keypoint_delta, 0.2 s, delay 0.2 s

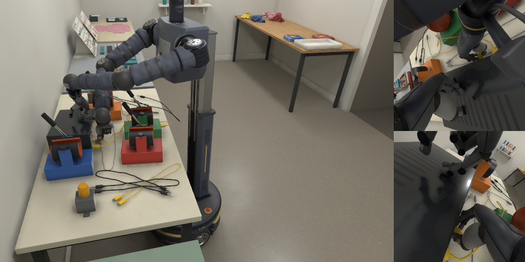R -479 869 1311, -16 98 -8, -15 5 99, 12, tips 16 33 124, 24 61 126, 7 60 125, -10 43 56, -22 42 51. L -601 755 1345, -58 82 0, -67 -47 -57, 28, tips 15 -25 124, 23 -68 126, 6 -68 125, -10 -40 66, -22 -39 60. Base. Camera 1711, 2 52 85, 100 -4 0

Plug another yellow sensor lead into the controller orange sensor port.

R498498501498502512502500488t504529488i498487495m498484492r500500500l500500501 L500500500497498498503502503t500500500i500500500m500499501r500500500l500500500 B500500500
